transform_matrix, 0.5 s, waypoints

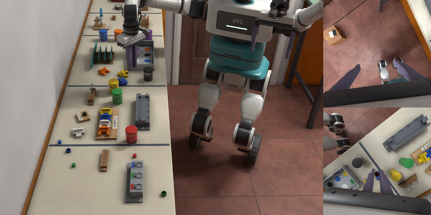R 498 -388 114, 1 0 -100, 94 -35 1, 18. L 395 190 265, 0 0 -100, 0 -100 0, 128. Base. Camera 1820 284 1008, -74 -29 -61, -38 93 2
right matrix: 0.347 0.938 0.008 0.498 0.938 -0.347 0.000 -0.388 0.002 0.008 -1.000 0.114; gripper: 0.018
left matrix: 1.000 0.001 0.004 0.395 0.001 -1.000 0.000 0.190 0.004 0.000 -1.000 0.265; gripper: 0.128
base: 0.000 0.000 0.000

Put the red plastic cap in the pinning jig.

right matrix: 0.348 0.938 0.003 0.500 0.938 -0.348 -0.002 -0.388 -0.001 0.003 -1.000 0.113; gripper: 0.013
left matrix: 1.000 0.001 0.000 0.397 0.001 -1.000 -0.001 0.190 0.000 0.001 -1.000 0.264
base: 0.115 0.005 0.097
